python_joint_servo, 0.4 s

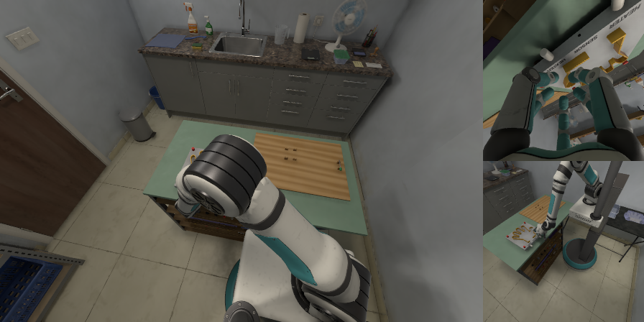R joints -72 42 116 -83 39 146, 370 436 921, 67 1 -74, 74 1 67, 36, tips 0 -26 146, 25 -8 146, 16 21 146, -15 21 146, -24 -8 147. Torso joints 763. Base. Head 12 54. Camera 11 204 1699, 57 11 -81, 20 -98 0
arm.servo_j([-1.250, 0.727, 2.025, -1.453, 0.686, 2.548])
arm.gripper.move(0.036)
arm.move_thumb(0.000, -0.026, 0.146)
arm.move_index(0.025, -0.008, 0.146)
arm.move_middle(0.016, 0.021, 0.146)
arm.move_ring(-0.015, 0.021, 0.146)
arm.move_little(-0.024, -0.008, 0.147)
torso.move(0.763)
base.move(0.000, 0.000, 0.000)
head.move(0.201, 0.949)

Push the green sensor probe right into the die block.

arm.servo_j([-0.988, 0.723, 1.947, -1.437, 0.510, 2.276])
arm.move_little(-0.025, -0.008, 0.147)
